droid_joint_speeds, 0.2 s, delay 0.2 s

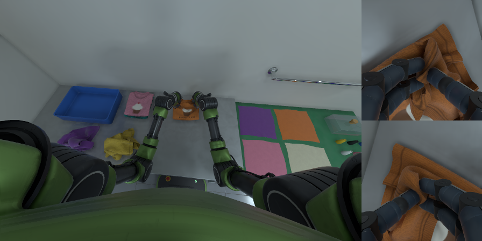R joints -16 8 99 13 -49 158, 626 -54 53, 34 7 -94, -79 -52 -33, 0, tips 0 -9 145, 12 5 147, -12 3 147. L joints -13 5 103 17 -50 152, 614 75 53, 34 -8 -94, 77 -54 33, 0, tips 0 13 146, 12 -5 147, -12 -3 147. Torso joints 598. Base. Head 5 62. Camera 98 6 784, 46 4 -88, 9 -100 0

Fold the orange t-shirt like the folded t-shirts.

[0.00, 0.00, 0.00, -0.01, 0.00, 0.01, 1.00, 0.000, 0.000, 0.000, 0.000, 0.000, 0.000, 0.000, 0.000, 0.000, 0.00, 0.00, 0.00, 0.01, 0.00, -0.01, 1.00, 0.000, 0.000, 0.000, 0.000, 0.000, 0.000, 0.000, 0.000, 0.000, 0.000, 0.000, 0.000, 0.00, 0.00, 0.00]
